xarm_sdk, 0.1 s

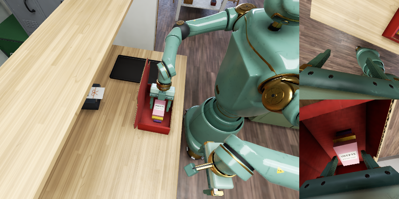R 497 151 51, 6 37 -93, -99 15 0, 72. L 365 456 192, 0 0 -100, 0 -100 0, 110. Base. Camera 561 532 731, -2 -53 -85, -100 -3 4
right.set_servo_cartesian([497.0, 151.0, 51.0, -179.7, 21.8, -98.6])
right.set_gripper_position(556)
left.set_servo_cartesian([365.1, 455.8, 191.9, 180.0, 0.1, 0.0])
left.set_gripper_position(850)
base.move(0.0, 0.0, 0.0)

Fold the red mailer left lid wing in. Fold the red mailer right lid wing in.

right.set_servo_cartesian([497.5, 150.7, 72.5, -179.8, 21.8, -98.6])
left.set_servo_cartesian([365.0, 455.6, 191.9, 180.0, 0.1, 0.0])
base.move(0.1, 0.1, 0.0)
